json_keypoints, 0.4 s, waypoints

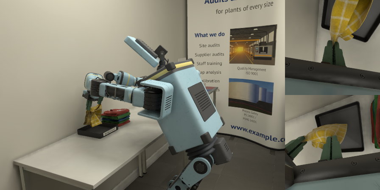R 663 -40 220, 30 27 -91, 0 -96 -28, 2. L 674 72 201, 26 11 -96, -96 0 -26, 4. Base. Camera -530 1349 616, 50 -85 -19, -87 -50 -4
{"right": {"points": [626.7, -72.1, 329.5, 663.2, -29.2, 223.0, 663.3, -49.9, 216.9]}, "left": {"points": [642.1, 59.3, 315.8, 662.3, 72.1, 197.6, 685.0, 72.0, 203.8]}, "base": [0.0, 0.0, 0.000]}

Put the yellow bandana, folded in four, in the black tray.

{"right": {"points": [626.6, -71.9, 329.2, 663.2, -28.4, 222.9, 663.3, -50.2, 216.5]}, "left": {"points": [642.1, 59.4, 315.8, 662.1, 72.1, 197.6, 685.3, 72.0, 203.9]}, "base": [0.1, 0.0, 0.000]}
